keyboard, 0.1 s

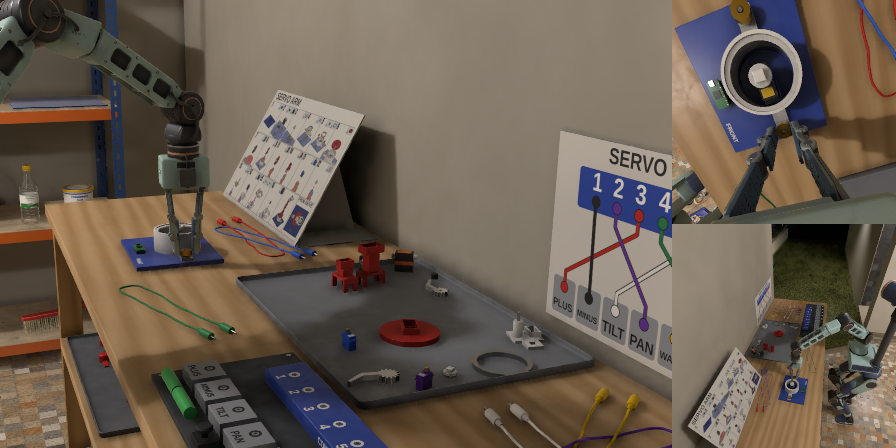R -303 493 1708, 0 100 -1, 95 1 32, 25. Base. Camera 540, 0 25 97, 100 -1 0

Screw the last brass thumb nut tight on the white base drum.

> e10 x3
